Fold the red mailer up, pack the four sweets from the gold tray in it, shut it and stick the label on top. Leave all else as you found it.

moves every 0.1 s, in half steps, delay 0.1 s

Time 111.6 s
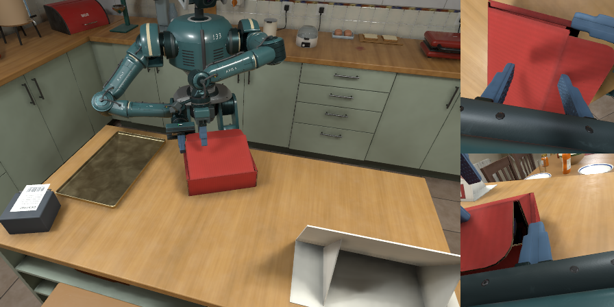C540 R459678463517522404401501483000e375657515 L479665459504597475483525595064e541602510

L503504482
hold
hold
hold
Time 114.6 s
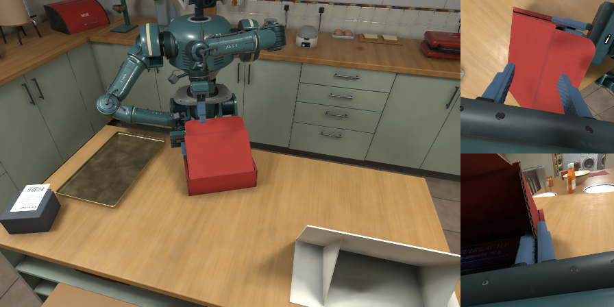C540 R464676453518506402402500482003e380659512 L479642460505597474483526595062e540591513

R501496498504502501500 L500506507
R501492498509504502500 L497512515
R502490497510504500500 L496524519
R502492497510504500500 L496534519
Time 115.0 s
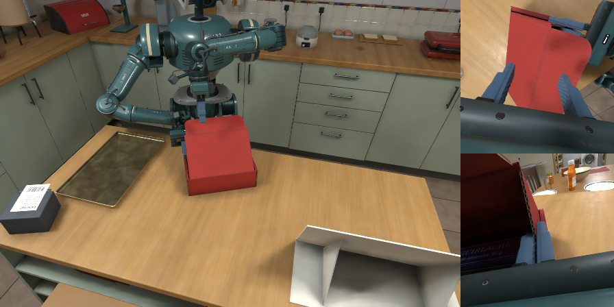C540 R464675453518509402402501482002e380658511 L478643461505597474483526595062e541591513

R501494498 L498540513
R501498498502502501500 L500544507e501512496
L500546500
L502544494
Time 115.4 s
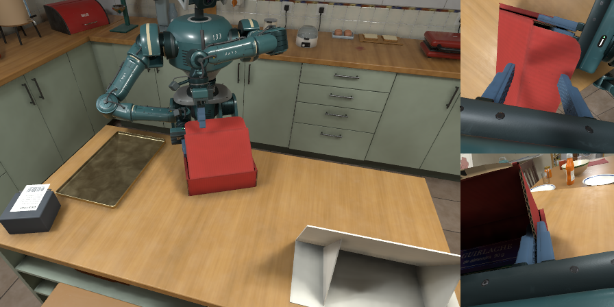C540 R464674453517514402401503484002e381658511 L478651464504597474483526595062e542594512

L503542485
L505538479
L505532474
L506532472
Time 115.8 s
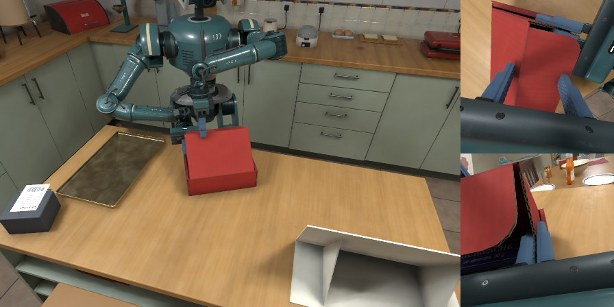C540 R464674453517514402401503484002e381658511 L478659462504597475483526595063e542598511

L507528470
L508522469500498500500
L507516470
L506510475
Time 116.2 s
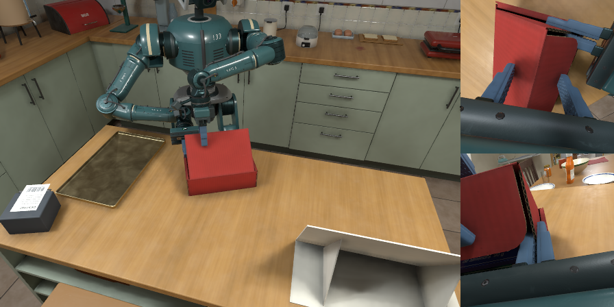C540 R464674453517515403401503484002e381658511 L479664457505597475483526595063e540602510

hold
L501502496
L496494512
L495484531e511480505
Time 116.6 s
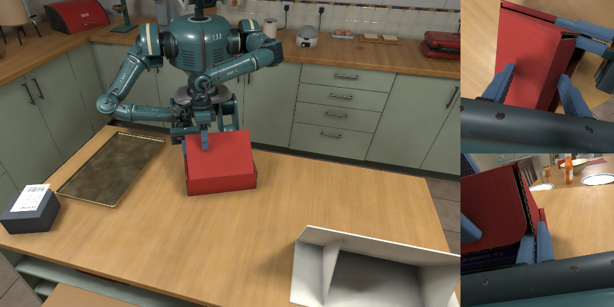C540 R464674452516515402401502484002e381658511 L480665454505597475483525595063e539603509

L492472541e513468509
L490466540
L494478525
R498498499498502499514 L498492509
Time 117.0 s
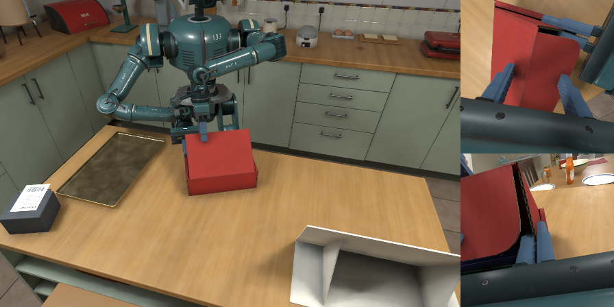C540 R465674453516515402401502484002e381658511 L478660461505596474482526595063e541598511

R498498506497500500500
R495496521498498503500
R488492553500498503500
R484490573504500501500e482502514
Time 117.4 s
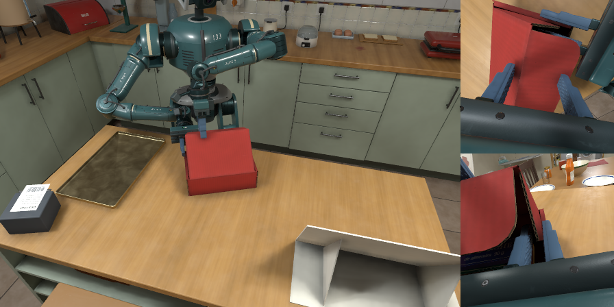C540 R464673455517514402401501483016e380658511 L478659462505597474482526595063e542597511

R478502546512500504500
R474518505518498506500
R482518491
R494508495504500501500
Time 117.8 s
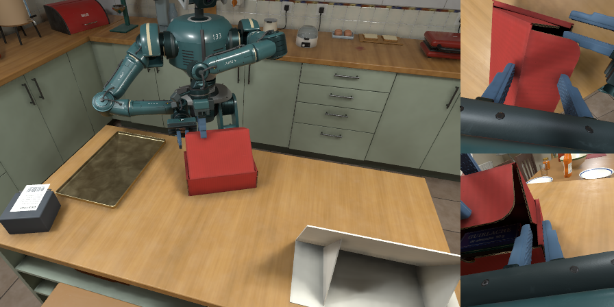C540 R460674464517522404402500482016e375656514 L478659462505597474482526595062e542597511

hold
hold
R503510500500502500484 L488498496500504500500
R506520499500504500500 L476498492500506500500
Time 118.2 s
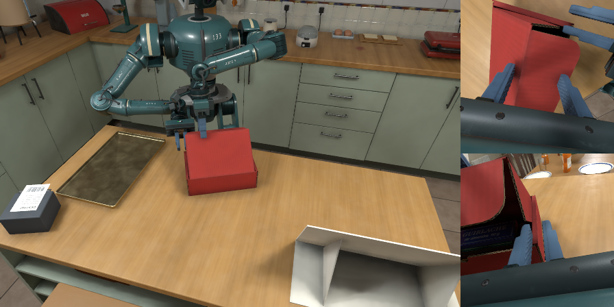C540 R459675463517524404402500482016e374656514 L478659462505597474482526595062e542597511

R506528499 L477504491
R503528500 L483512490
R499526502 L493518485
L500524480
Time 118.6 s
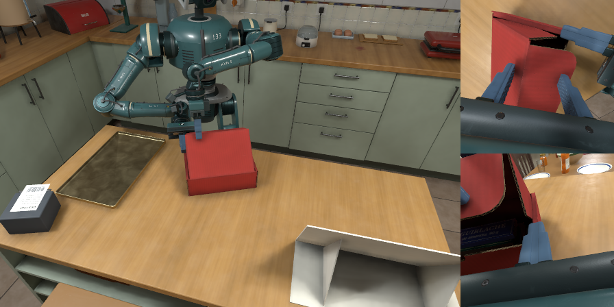C540 R460677463515522404401501484000e376659515 L474660461504597475485526595062e537598510

R499526502508500503500 L503524475
L503522475
L504518478
L501518481
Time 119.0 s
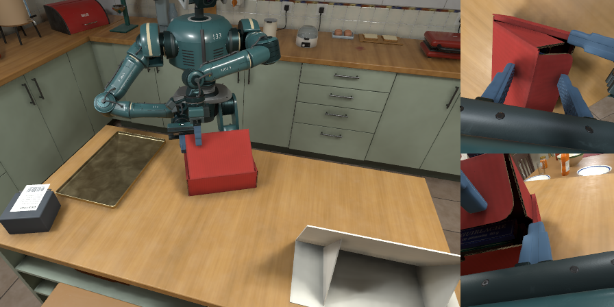C540 R460677463515520403401501484000e376659515 L474664457504597475485526595063e536602509

L501524488
L499530494
L498532499
L500530500
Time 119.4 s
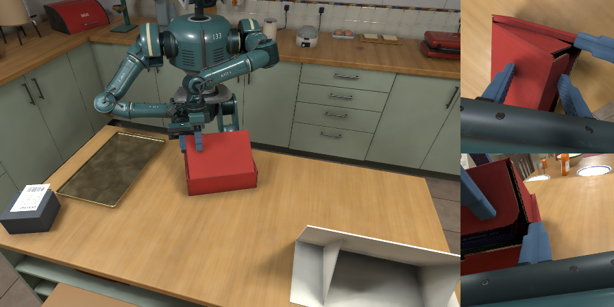C540 R460677463515520403401501485000e376659515 L475668455504597475485526596063e535604509

L500522500
hold
hold
hold
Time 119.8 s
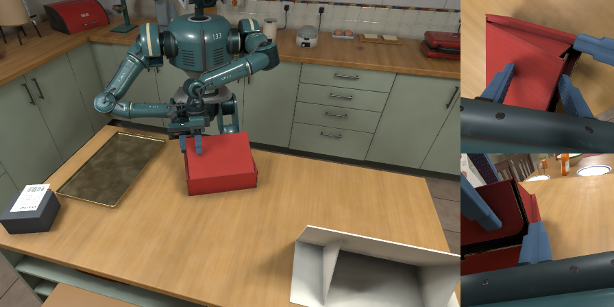C540 R460677463515520403401501485000e376659515 L474671456504596474485527595064e535606508

L500512503
L501518508
L506518512503498500500
L509514514503498500512
L512516521507500500500e513496502
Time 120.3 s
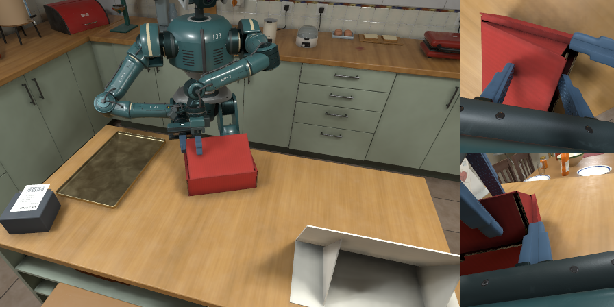C540 R460677463515520403401501484000e376659515 L474673457504596473485527595064e536607508

R495522504 L511520528509500502522
R482502511e484486501 L511526533512498501500
R464480518508500506532e465472504 L510528534512498501519
R437468511503498517500e442454515 L510528534510498500500
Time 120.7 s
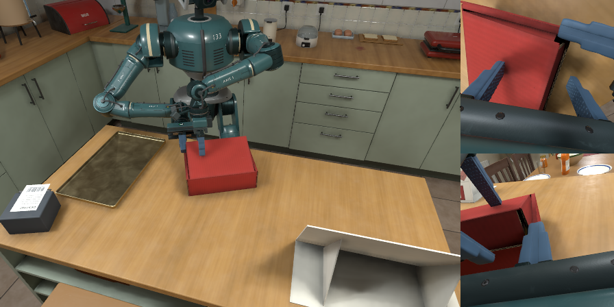C540 R459677464515522404401500484000e375658515 L476677463503597478485523596090e539607509

R415472497498494530500e424438529 L509526532507500500500
R396488483495492541500e412426545 L505526521
R382496475496492546500 L501522508
R376498473496492546500 L500516503
